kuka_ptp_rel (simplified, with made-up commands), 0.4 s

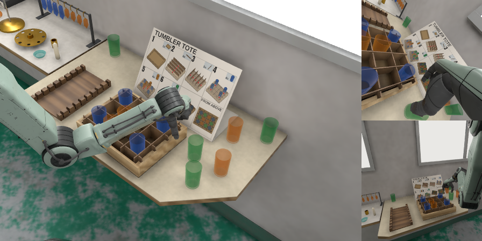R joints 34 17 98 32 -91 -64, 590 -214 148, 10 -12 -99, 83 56 2, 47, tips 20 11 149, 19 101 150, 8 53 90, -13 48 80. Torso joints 752. Base. Camera -168 -810 1160, 55 43 -72, 64 -77 3

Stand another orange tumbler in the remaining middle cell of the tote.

PTP_REL {A1 6.77, A2 10.87, A3 -17.03, A4 2.39, A5 0.26, A6 -3.07}
GRIP(46.6)
